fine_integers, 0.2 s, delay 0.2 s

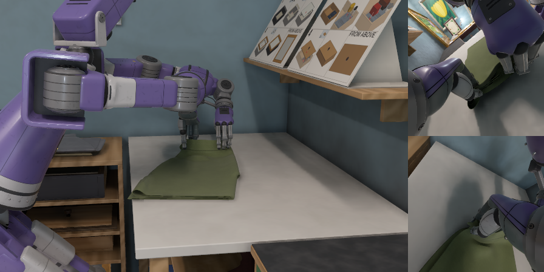R 439 281 45, -7 -15 -99, 40 90 -17, 3, tips 13 33 125, 21 51 126, 4 52 126, -12 48 121. L 560 257 44, -3 -16 -99, 17 97 -16, 0, tips 16 -35 125, 20 -51 126, 4 -49 125, -12 -47 122. Base. Camera 166 -1392 463, 19 96 -22, 98 -20 1
43949,28057,4498,-6410,-30318,2535,337,1326,3302,12486,2102,5097,12561,409,5181,12620,-1225,4759,12143,55991,25723,4391,-2721,-30985,2545,0,1622,-3526,12496,1998,-5107,12580,381,-4906,12511,-1249,-4687,12163,0,0,0

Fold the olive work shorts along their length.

43576,26022,7425,-6414,-30357,2147,0,1631,5400,11785,1960,3869,12073,438,4419,12244,-1238,4579,12059,55709,23685,7346,-2734,-31082,2265,56,1722,-5526,11801,2026,-3761,12075,429,-4474,12294,-1231,-4650,12110,-1,-3,0
